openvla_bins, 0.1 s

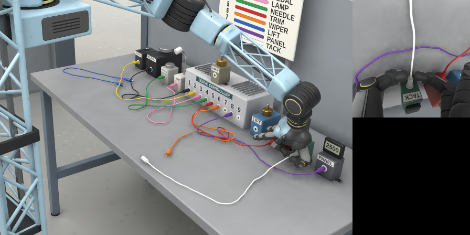R 372 133 1628, 3 67 74, -60 -58 55, 13, tips 0 -19 157, 30 125 157, 0 17 160, -30 123 159. Camera 866, 4 -89 -45

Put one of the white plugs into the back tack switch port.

129 128 129 128 128 128 10 128 131 128 128 128 128 128 126 128 128 128 128
